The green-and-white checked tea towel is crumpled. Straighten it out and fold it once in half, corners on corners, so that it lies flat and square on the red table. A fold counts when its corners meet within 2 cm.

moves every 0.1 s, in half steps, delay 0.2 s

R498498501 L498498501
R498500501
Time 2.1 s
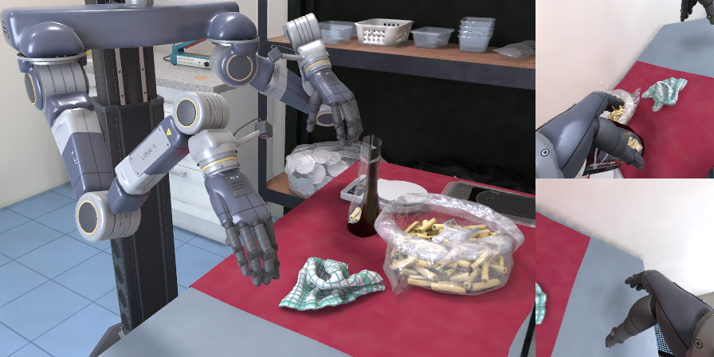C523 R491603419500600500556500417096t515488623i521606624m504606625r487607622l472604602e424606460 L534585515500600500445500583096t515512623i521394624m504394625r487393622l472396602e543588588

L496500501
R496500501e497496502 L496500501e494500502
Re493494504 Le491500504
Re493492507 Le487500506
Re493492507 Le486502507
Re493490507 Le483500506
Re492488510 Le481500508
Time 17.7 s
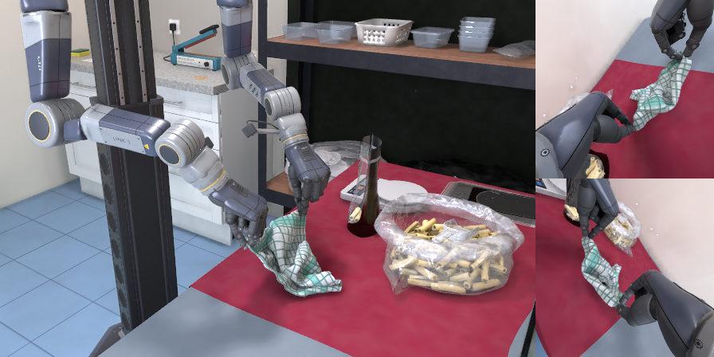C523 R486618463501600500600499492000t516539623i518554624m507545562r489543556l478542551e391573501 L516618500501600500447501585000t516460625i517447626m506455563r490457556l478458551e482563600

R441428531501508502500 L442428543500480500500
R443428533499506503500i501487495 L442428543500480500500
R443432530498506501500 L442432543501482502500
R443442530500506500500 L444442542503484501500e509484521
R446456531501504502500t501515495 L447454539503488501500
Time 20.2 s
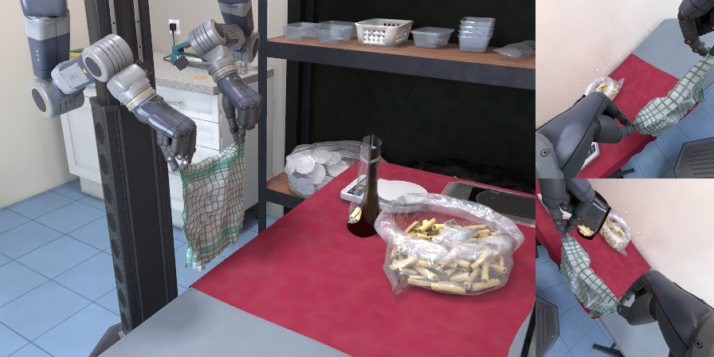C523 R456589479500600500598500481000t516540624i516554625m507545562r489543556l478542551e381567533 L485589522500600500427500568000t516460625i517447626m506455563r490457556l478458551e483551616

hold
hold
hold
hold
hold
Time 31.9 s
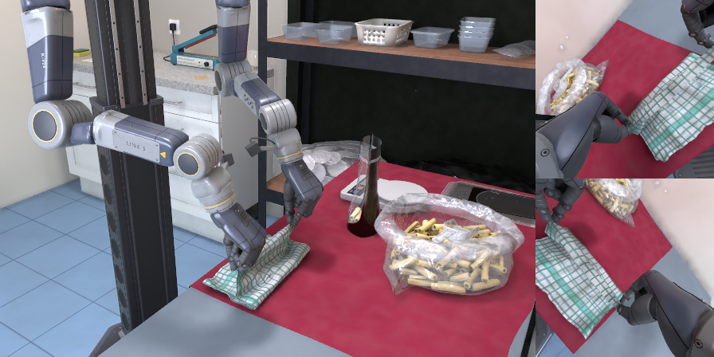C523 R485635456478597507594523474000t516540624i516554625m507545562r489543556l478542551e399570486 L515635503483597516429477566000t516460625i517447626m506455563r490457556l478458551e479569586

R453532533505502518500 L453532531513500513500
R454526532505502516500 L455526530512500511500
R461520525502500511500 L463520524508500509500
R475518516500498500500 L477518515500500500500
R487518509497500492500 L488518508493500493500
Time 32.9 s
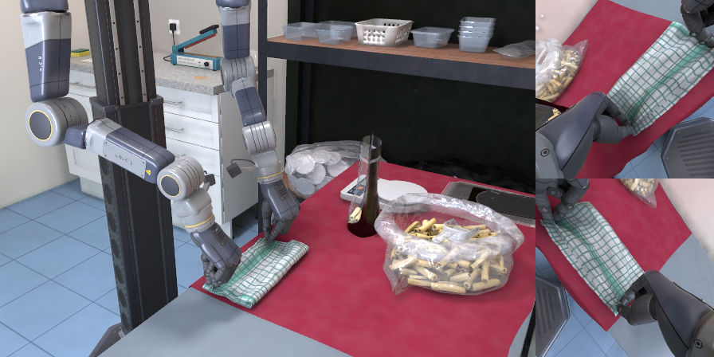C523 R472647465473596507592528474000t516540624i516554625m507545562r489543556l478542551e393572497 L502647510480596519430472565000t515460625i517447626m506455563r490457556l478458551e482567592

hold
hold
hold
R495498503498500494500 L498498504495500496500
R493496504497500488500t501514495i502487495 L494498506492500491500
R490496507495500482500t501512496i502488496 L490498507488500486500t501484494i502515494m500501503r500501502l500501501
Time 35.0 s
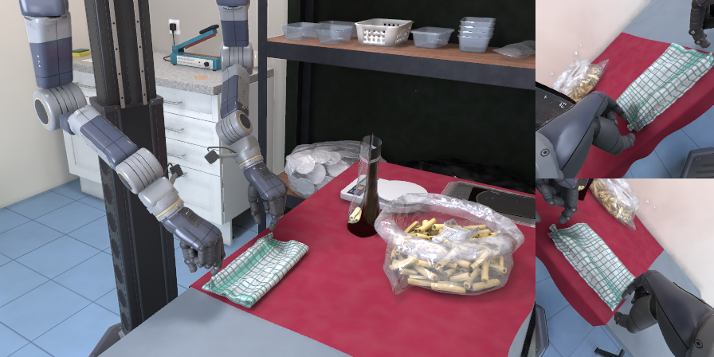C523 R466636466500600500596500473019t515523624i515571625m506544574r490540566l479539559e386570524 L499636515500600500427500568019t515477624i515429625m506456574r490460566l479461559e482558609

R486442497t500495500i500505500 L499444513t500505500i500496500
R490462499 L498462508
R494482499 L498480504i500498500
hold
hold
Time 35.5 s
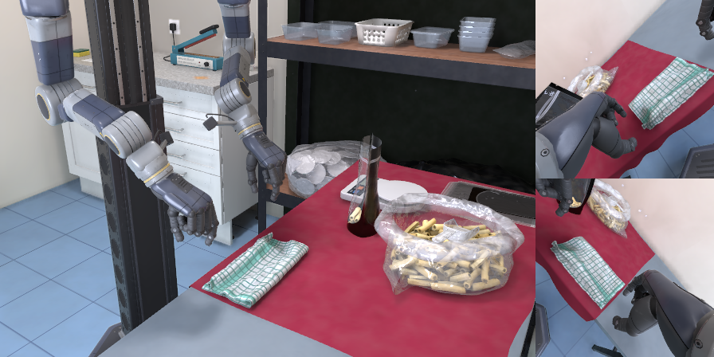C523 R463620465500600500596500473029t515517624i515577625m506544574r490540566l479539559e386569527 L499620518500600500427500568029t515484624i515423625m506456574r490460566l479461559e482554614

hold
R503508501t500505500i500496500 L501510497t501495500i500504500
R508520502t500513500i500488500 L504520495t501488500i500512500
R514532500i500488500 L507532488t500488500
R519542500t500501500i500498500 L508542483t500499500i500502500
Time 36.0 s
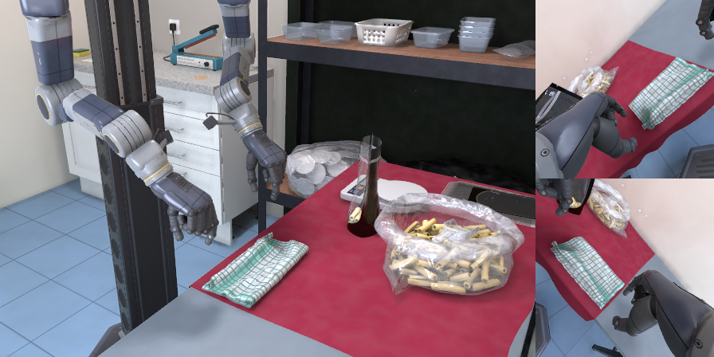C523 R464623465500600500596500473022t515522624i515573625m506544574r490540566l479539559e386570526 L499623518500600500427500568022t515479624i515427625m506456574r490460566l479461559e482554613

R523548502t501506499i501493499m500500499r500500499l500501499 L510548482t500496499i500505499m500500499r500500499l500500499
R520548501499500498500t500499500i500498500m501500500r500500501l500501500 L511548483t500499500i500503500m500500501r499500500l500501500
R520548501t501506499i501492499m500500499r500500499l500500499 L511548483t500497500i500504500m500500501r499500500e504520473
R520548501t500501500i500499500m500500501r500500501l501500501 L508548483t500498501r500499500l500500501
R519544500t500504499i500497499m499500500r500501500l501500500 L509542485t500496499i500505499m500500499r500500499l500499500
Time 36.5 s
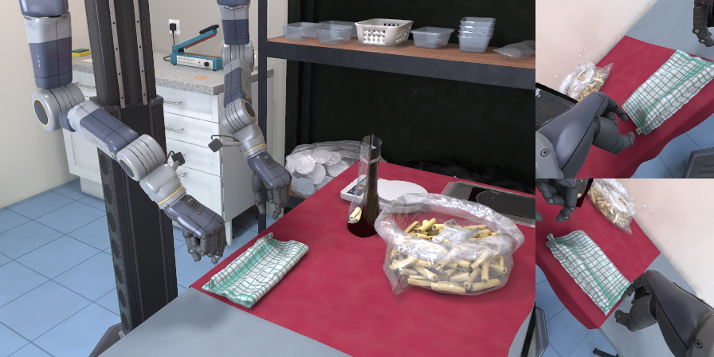C523 R470636465500600500596500473010t515529624i516563625m507544574r490540566l478539559e386571519 L502636513500600500427500568011t515472624i515435625m506456574r490460566l479461559e482560606

R516538499t501509498i501492498m500500497r500501498l500500498 L508536487t500499500i500501500m499500500r501500500
R512530497t499500500i499500500m500501500r500499500l500500501 L509532492t500496499i500504499m500500499
R509524496t500503499i500496499m500500499r500500499l500500499 L508526495t500501501i500498501m500500501
R507522496t499495502i499506502m500500502r500500501l500500501 L507520496t500497499i500503499m500500499
R505518497t500495501i499506501r500500501 L505518497t500503501i500497501m500500501r499500500
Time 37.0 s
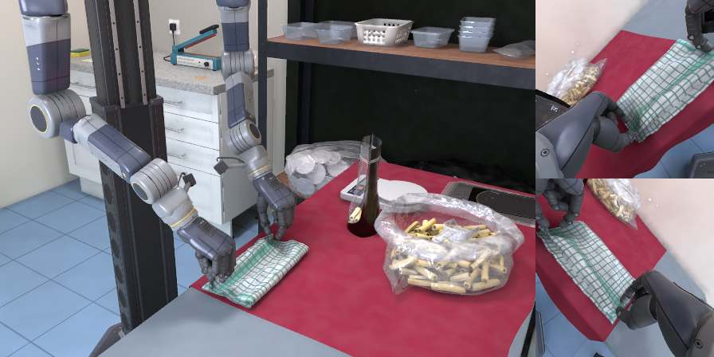C523 R474646464500600500596500473002t515534623i516559624m506544573r490540565l479539559e388573511 L505646509500600500427500568006t515468624i516439625m506456574r491460566l479460559e481564600

R503512501 L502512499
R500504500t500495500i500505500 L501506502t499507501i499494501
R495504503t500495500i500504500 L498504504i499495500
R492504503t500493501i500505500 L495504508t499507501i499495500
R491504504t500491501 L494504509t500510501i500493500
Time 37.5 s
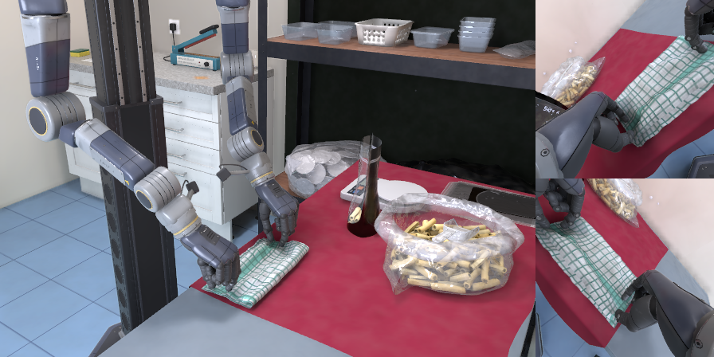C523 R475648464500600499596500473010t515529623i516566625m506544574r490540566l478539559e388573509 L506648508500600500427500568010t515470624i515435625m506456575r490460566l478460559e481565598

R491504504t499489501i499505500 L494502509t500510501i500493500
R491504504t499488501 Lt500511500i499493500
R491504504t499489502 L494504506t500510500i499495500
Rt499490502i500500501
Rt499490501 Lt500503500i500498500
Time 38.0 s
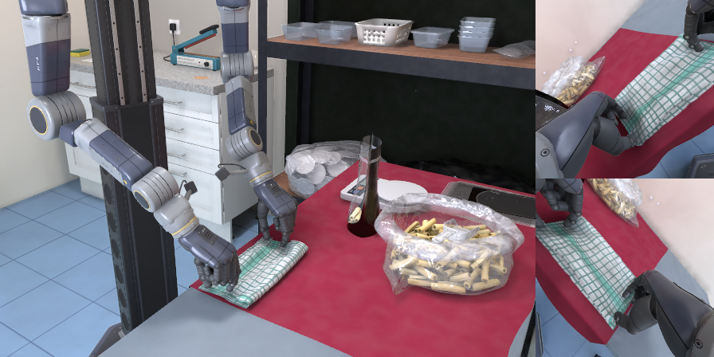C523 R474648464500600499596499473018t515524624i515571625m506544574r490540566l478539559e388573510 L505649509500600499427500568022t515478624i515427625m506456575r490460566l478460559e481564599

Rt499491501i500499500 Lt500493499i501506499m500500498r500500499
Rt499491501 Lt501486498i502513498m500500497r500500497l500500498
R495504503 Lt501481497i502517497m500500497l501500497
L499502503t501485497m500500497r500500497
Lt500493499i500505499m500500497r500500497l501499498
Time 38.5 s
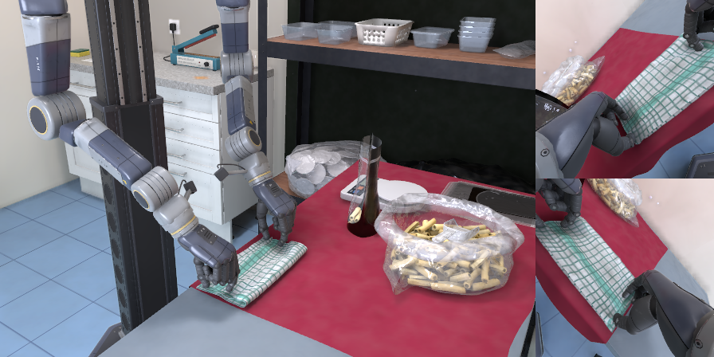C523 R474648464500600499596500473021t515521624i515571625m506544574r490540566l478539559e388573510 L504649510500600500427500568006t516469622i517438623m506456572r490460564l479460557e481564599

Rt499494501 Lt499500501i499500501m500500497l501500498
Rt498494501 Lt499502501i499498501m500500497r500500497l500500498
Rt498495501 Lt499503501i499497501m500500497l500500498
Lt499503501i499497501m500500497r500499498
Lt499503501i499497501m500500499r500498500
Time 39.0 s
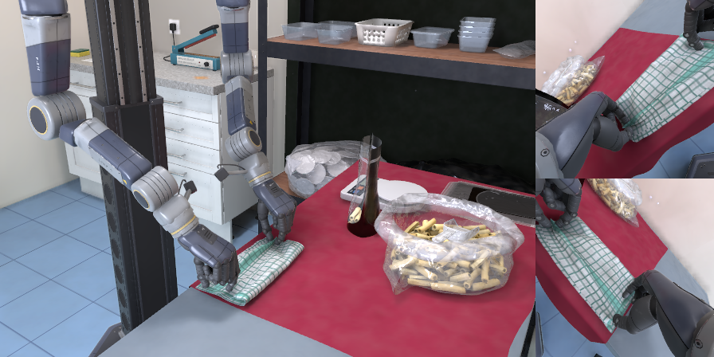C523 R474648464500600500596500473021t515521625i515571625m506544574r490540566l478539559e388573511 L504649510500600500427500568000t516463622i516441623m507456567r490460560l479460554e481564599

Rt498495500 Lt499503501i499497501m500500501l500500501
Lt499507502i499493502m500500502r500500502
Lt499514502i499487502m500500502r500501504l500500502
Lt499517501i499485501m500500507r500501505
Rt498496500 Lt500515501i500486501r500500504l500500502
Lt500513500i500489500r500500502
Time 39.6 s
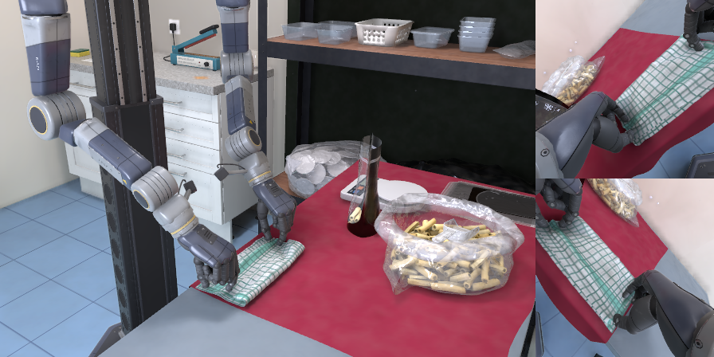C523 R474648464500600500596500473021t515521625i515571625m506544574r490540566l478539559e388573511 L504649510500600500427500568015t515474624i515431625m507457570r490460563l478460556e481564599

Lt499510500i500491500r500500502l500500502
Lt499509500r500500501
Lt498508500
Ll501501502
Rt499497501 Lt499500500i499499500
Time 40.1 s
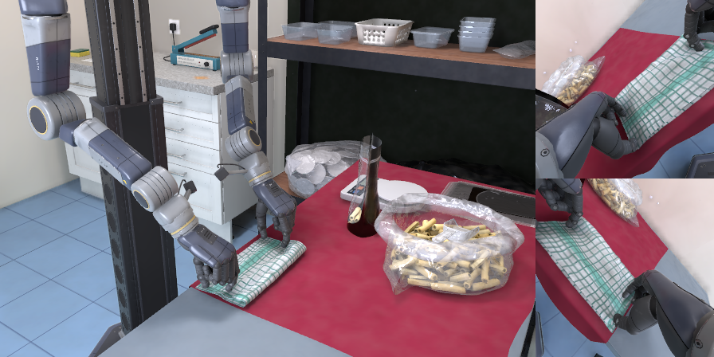C523 R474648464500600500596500473021t515522624i515571625m506544574r490540566l478539559e388573511 L504649510500600500427500568032t515486624i515422625m507456574r490460566l478460558e481564599

Lt500490500i500506500m500500499r500500499l501501500
Lt501483499i501513499m500500497r500500497l500500497
Lt502481497i502517497l501500497
Lt501486498i501513498m500500497r500500497l501500497
Lt500494499i500505499m500500497r500500497l501499498
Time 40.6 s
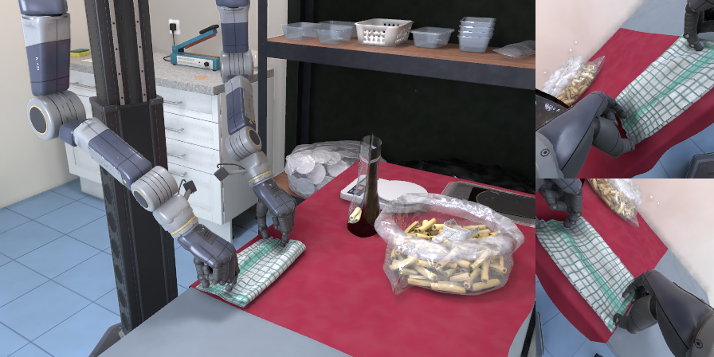C523 R474648464500600500596500473020t515522625i515571625m506544574r490540566l478539559e388573511 L504649510500600500427500568014t516473623i516433624m507456571r490460564l479461557e481564599

Lt499500501i499499501m500500497r500500497l500500498
Lt499502501i499498501m500500497r500500497l500500498
Lt499503501i499498501m500500497r500499498l500499498
Rt498497500 Lm500500499l500499500
Li500498501m500500502r499499501l500500502
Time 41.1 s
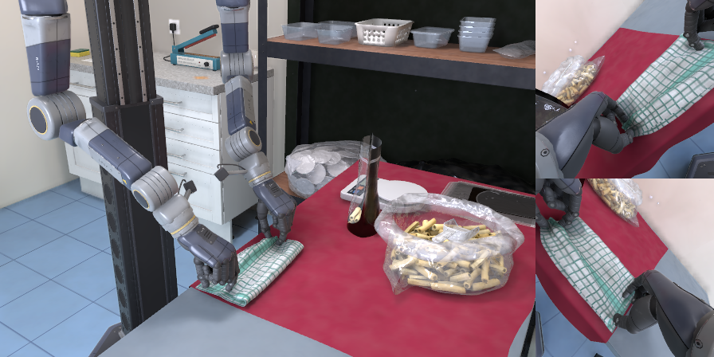C523 R474648464500600500596500473020t515522625i515571625m506544574r490540566l478539559e388573511 L504649510500600500427500568007t515469623i516437624m507456566r491460559l479460553e481564599

Lt500503501i500497501
Rt499498500 Lt500510502i499490502r500500502
Lt500521502i499479502m500501504r500500504l500500502
Lt500526501i499474501r500500505
Lt500523500i500477500m499500505l500500502
Lt500518498i500482498r500500502l500500502
Lt500506499i500486498
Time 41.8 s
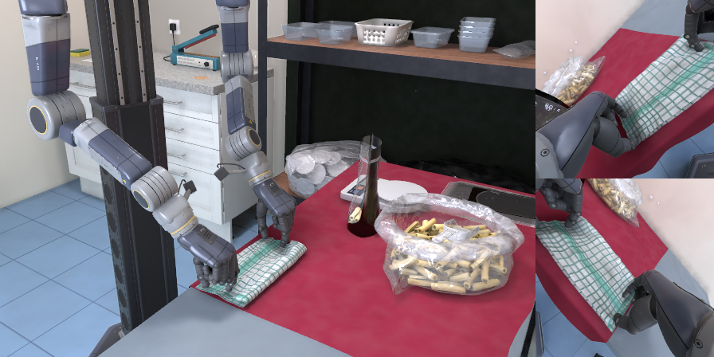C523 R474648464500600500596500473020t515522624i515571625m506544574r490540566l478539559e388573511 L504648510500600500427500568038t515491625i515418626m507457572r490459565l478460557e481564600

Lt500499500
hold
Li500499500l501501501
Li500501500
Li500502500
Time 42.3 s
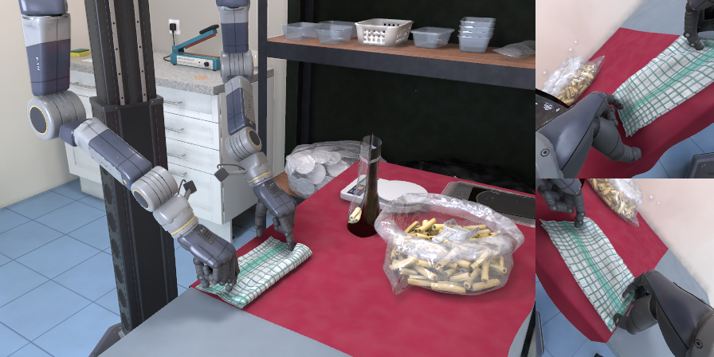C523 R474648464500600500596500473020t515522624i515571625m506544574r490540566l478539559e388573511 L504649510500600500427500568054t515499624i515402624m506457574r490459566l479461559e481564599

Rt499498501 Li500503500
Li500504501
Li500504501
Li500505501
R497502502 L498496501
R497490502 L498486501i500505501
R494474502t499498500 L498470501
R491448501t500500499 L497446507i499500500
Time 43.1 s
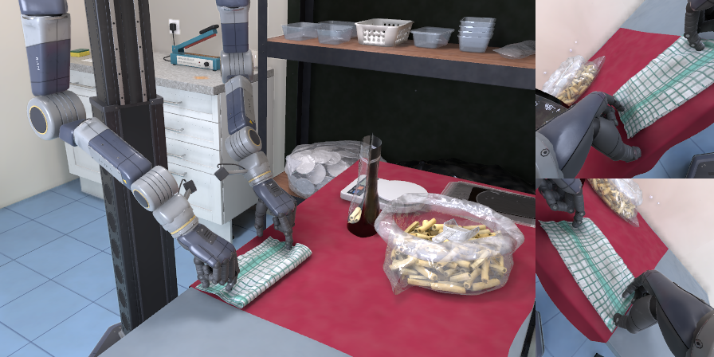C523 R474647464500600500596500473021t514521625i515571625m506544574r490540566l478539559e388573511 L504648510500600500427500568051t515498624i515409626m506457574r490460566l479461559e481564600

R485428503t501501499 L493428514i500499500e511480531
R476416504t501502500 L486418523e511472538
R469416504 L484416527i500499500e507470541
R469428504 L485428524
R473446503 L487446520
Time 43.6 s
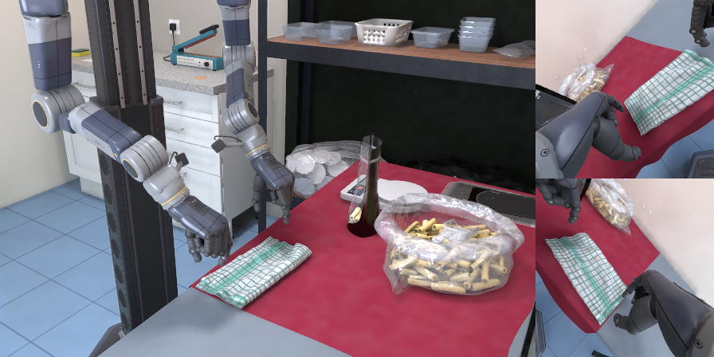C523 R469628465500600499596499473020t515522625i515571625m506544574r490540566l478539559e386571521 L502628514500600500427500568051t515498624i515409626m506457574r490460566l479461559e482558609

R487472502 L493472512
R496492501
R500500500 L497500499
hold
hold
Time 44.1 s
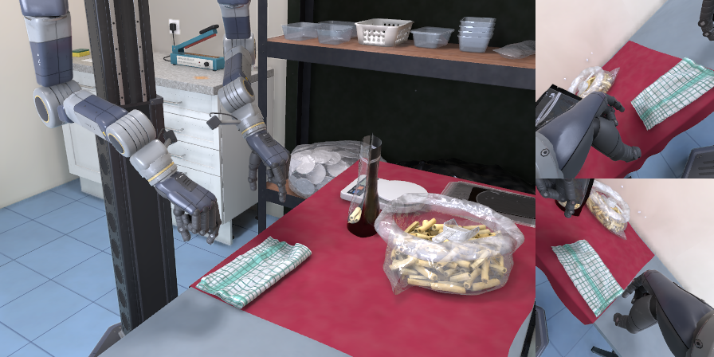C523 R466621465500600500596500473019t515523625i515571625m506544574r490540566l478539559e386570524 L501621517500600500427500568051t515498624i515409626m506457574r490460566l479461559e482555613

R500502500
R506514501
R513528501
R523550502
R531568504
R535572503
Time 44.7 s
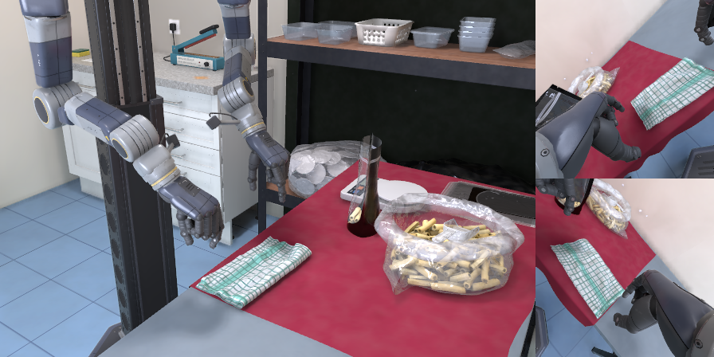C523 R468626465500600500596500473019t515523625i515571625m506544574r490540566l478539559e386571521 L501621517500600500427500568051t515498624i515409626m506457574r490460566l479461559e482555613

R533570503
R523558502
R514544503
R507534503
R502524503
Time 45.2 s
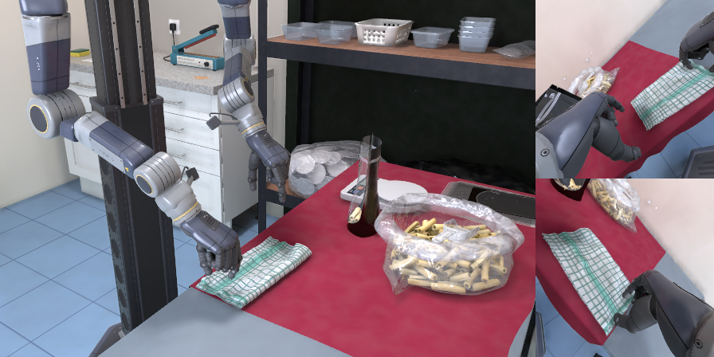C523 R476644465500600500596500473019t515523625i515571625m506544574r490540566l478539559e388573510 L501621517500600500427500568051t515498624i515409626m506457574r490460566l479461559e482555613

R506512501500498500500
R509504503500494500500
R515502505500492500500
R518502505500492500500
R517502503502492499500t501503499
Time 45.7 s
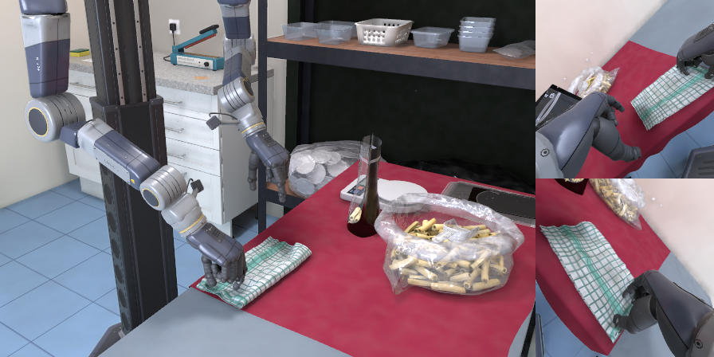C523 R478648466500600500597500476022t514520625i515571625m506544574r490540566l478539559e389573505 L500621517500600500427500568051t515498624i515409626m506457574r490460566l479461559e482555613

R515498505501492497500
R509486503499494498500t501504499
R500470500
R485450495t500500501
R473436491t500499500
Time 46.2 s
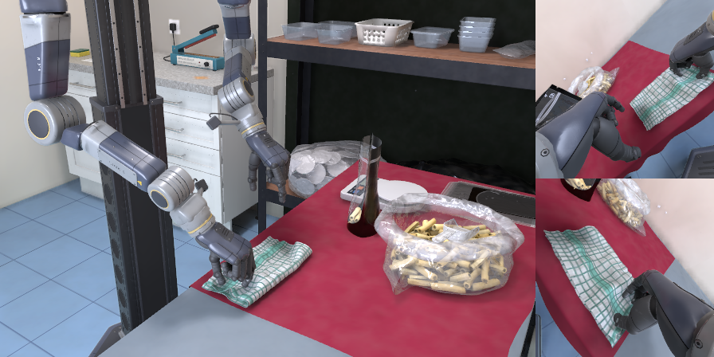C523 R482647466500600500598500482019t515523624i515571625m506544574r490540566l478539559e390573503 L501621517500600500427500568051t515498624i515409626m506457574r490460566l479461559e482555613

R462430486t500499500
R453428483
R449428481
R451432480
R461448485
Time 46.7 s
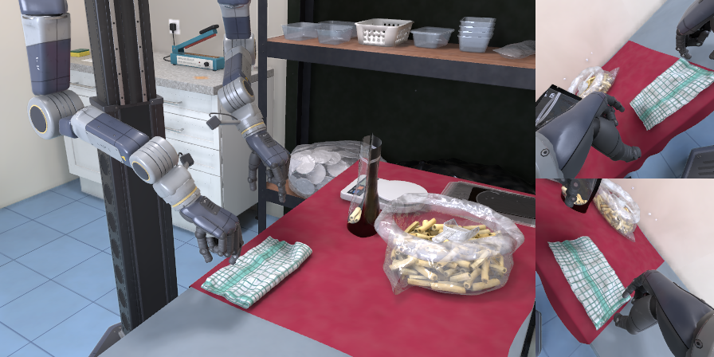C523 R473628463501600499598499482019t515523624i515571625m506544574r490540566l478539559e387572515 L501621517500600500427500568051t515498624i515409626m506457574r490460566l479461559e482555613

R475464490
R488482496
hold
hold
hold
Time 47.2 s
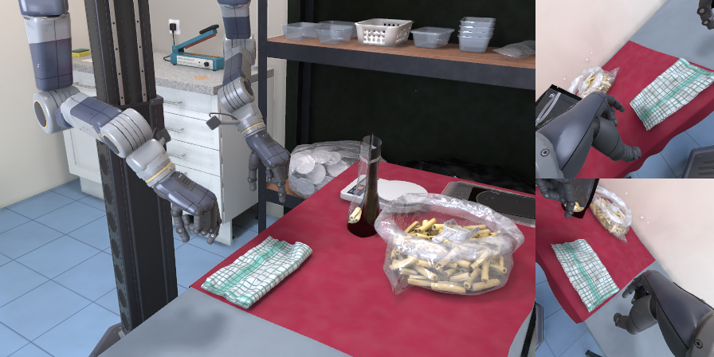C523 R466618460500600500598500482019t515523624i515571625m506544574r490540566l478539559e387572518 L501621517500600500427500568051t515498624i515409626m506457574r490460566l479461559e482555613

hold
R498498501
hold
hold
hold
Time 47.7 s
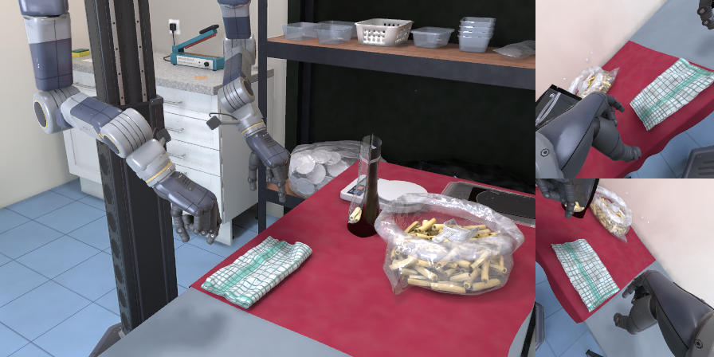C523 R466618460500600500598500482019t515523624i515571625m506544574r490540566l478539559e387572518 L501621517500600500427500568051t515498624i515409626m506457574r490460566l479461559e482555613

hold
hold
hold
hold
hold
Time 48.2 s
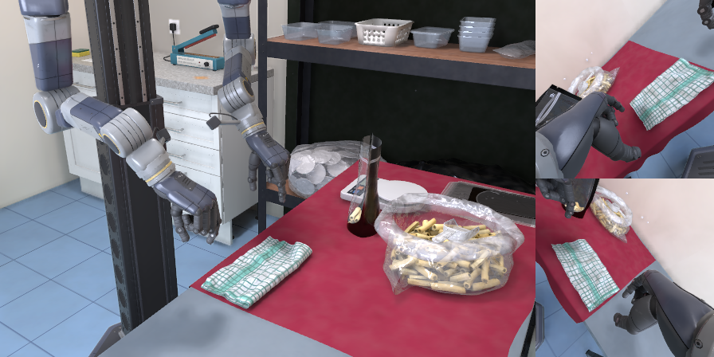C523 R466618460500600500598500482019t515523624i515571625m506544574r490540566l478539559e387572518 L501621517500600500427500568051t515498624i515409626m506457574r490460566l479461559e482555613

done
